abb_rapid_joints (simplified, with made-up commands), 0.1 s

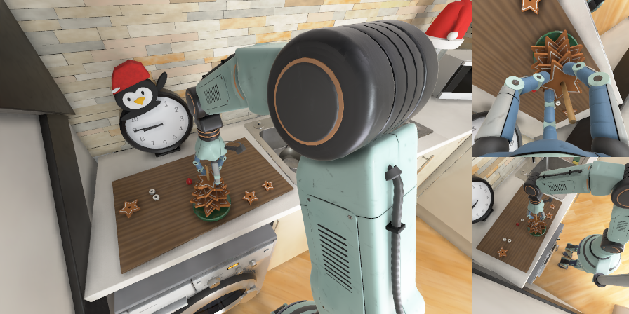R joints -3 13 99 0 61 -106, 454 24 1072, -3 1 -100, -32 95 2, 32, tips 0 -10 146, 29 14 149, -27 13 149. Torso joints 282. Base. Camera 45 170 1539, 64 -36 -68, -49 -87 0
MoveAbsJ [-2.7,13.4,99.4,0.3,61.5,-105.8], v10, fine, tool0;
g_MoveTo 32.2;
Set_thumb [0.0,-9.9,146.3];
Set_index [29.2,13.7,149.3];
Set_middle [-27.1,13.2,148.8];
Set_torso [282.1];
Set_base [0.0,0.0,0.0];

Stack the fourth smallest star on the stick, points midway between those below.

g_MoveTo 49.6;
Set_thumb [0.0,-19.9,146.3];
Set_index [39.3,19.2,149.3];
Set_middle [-37.1,19.2,148.8];
Set_base [0.1,-0.1,0.0];
